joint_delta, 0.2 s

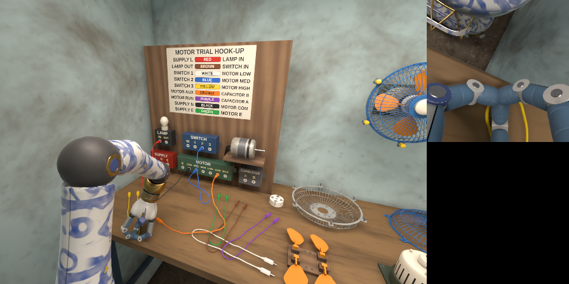R joints -4 8 9 119 17 74 -87, 315 137 2, -39 22 -89, 0 97 24, 0, tips 0 -5 132, 4 4 133, -6 6 133. Torso joints 326. Base. Camera -66 -306 547, 88 35 -33, 37 -93 2

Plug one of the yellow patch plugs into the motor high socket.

R501498499499496507501500t500491499i507502497m494501497 B500500500
